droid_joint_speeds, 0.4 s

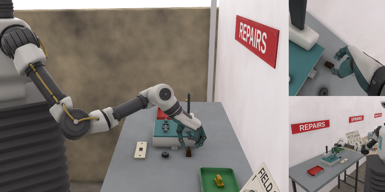R joints 19 34 88 13 -74 33, 516 -491 50, 1 -1 -100, 83 -55 1, 35, tips 15 22 124, 24 71 126, 6 72 125, -10 40 64, -21 39 59. Torso joints 352. Base. Camera -153 -1356 591, 46 83 -31, 87 -49 -2

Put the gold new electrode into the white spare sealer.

[-0.07, 0.57, -0.31, 0.72, 0.37, -0.33, 0.64, 0.000, 0.000, 0.000, 0.000, 0.000, 0.000, 0.000, 0.000, 0.000, 0.000, 0.000, 0.002, 0.000, 0.000, 0.000, 0.000, 0.000, 0.000, 0.000]
